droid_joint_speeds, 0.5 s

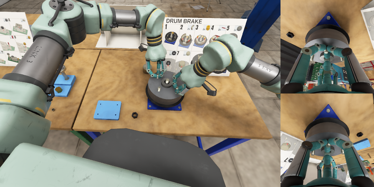R joints 76 34 -73 115 -135 101 109, 478 -70 122, 15 29 -95, -47 86 19, 4, tips 0 -8 145, 10 6 145, -10 6 146. L joints 97 16 -106 74 -89 88 23, 541 29 124, -18 -22 -96, 98 -7 -17, 4, tips 0 8 145, 11 -6 146, -9 -6 147. Torso joints 400. Base. Head 13 54. Camera 102 15 565, 57 13 -81, 22 -97 0

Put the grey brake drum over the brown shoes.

[-0.02, 0.00, -0.01, -0.02, -0.01, -0.02, -0.01, 1.00, 0.000, -0.039, 0.027, 0.062, 0.026, 0.056, -0.065, 0.032, 0.068, -0.02, -0.01, 0.00, -0.02, 0.00, -0.01, -0.01, 1.00, -0.002, 0.044, 0.030, 0.064, -0.028, 0.061, -0.063, -0.033, 0.063, 0.000, 0.000, 0.000, 0.000, 0.00, 0.00]
